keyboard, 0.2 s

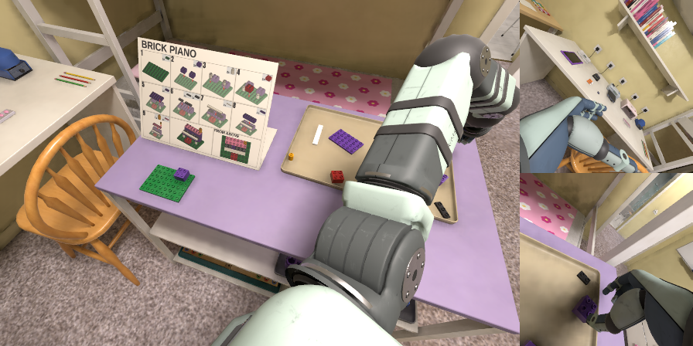R 565 529 499, -1 100 -1, 80 2 60, 25, tips 13 14 105, 13 65 105, 5 37 63, -8 34 55. L -507 333 38, -16 -8 98, 94 -31 12, 81, tips 13 10 103, 18 -89 104, 3 -89 105, -11 -90 102. Base. Head -47 53. Camera 589, 0 80 60, 100 0 0

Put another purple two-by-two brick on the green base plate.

R> f10
